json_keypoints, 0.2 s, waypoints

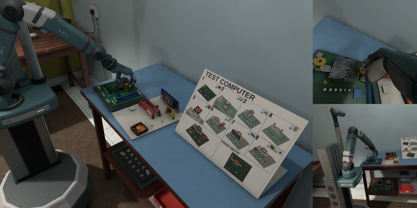R 251 524 68, -10 7 -99, 52 85 1, 26, tips 15 26 125, 21 67 125, 4 67 125. Base. Camera 1206 -12 735, -64 49 -59, 61 79 0
{"arm": {"points": [263.0, 515.8, 186.7, 238.8, 504.2, 67.4, 262.8, 543.7, 67.7], "thumb": [14.7, 25.9, 124.6], "index": [21.2, 67.1, 125.3], "middle": [3.8, 67.1, 125.0]}, "base": [0.0, 0.0, 0.000]}

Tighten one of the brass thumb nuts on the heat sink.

{"arm": {"points": [235.7, 526.4, 186.2, 243.6, 502.2, 66.7, 253.5, 547.2, 67.1], "thumb": [14.7, 26.0, 124.6], "index": [21.2, 67.0, 125.3], "middle": [3.8, 67.2, 125.0]}, "base": [-0.1, 0.0, 0.000]}
